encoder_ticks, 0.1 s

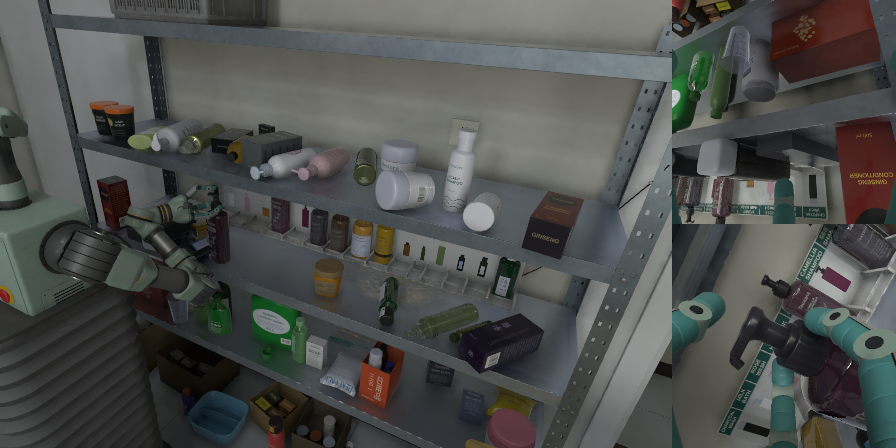R joints 47 7 -59 123 8 -144 -75, 552 -99 1200, 91 -41 0, 0 0 -100, 54, tips 0 -52 147, 22 12 151, -25 13 152. L joints -47 66 49 139 102 -83 -34, 327 395 1026, 46 -25 -85, 2 96 -27, 142, tips 0 82 147, 71 -41 147, -71 -41 147. Torso joints 453. Base. Camera -417 -1022 1766, 81 38 -44, 45 -89 5
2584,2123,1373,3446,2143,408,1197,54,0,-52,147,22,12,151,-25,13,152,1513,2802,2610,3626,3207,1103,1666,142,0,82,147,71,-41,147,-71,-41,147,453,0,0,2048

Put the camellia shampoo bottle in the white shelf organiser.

2589,2121,1376,3448,2145,406,1192,40,0,-52,147,8,5,146,-10,6,147,1513,2801,2611,3627,3208,1103,1665,142,0,82,147,71,-41,147,-71,-41,147,453,0,0,2048
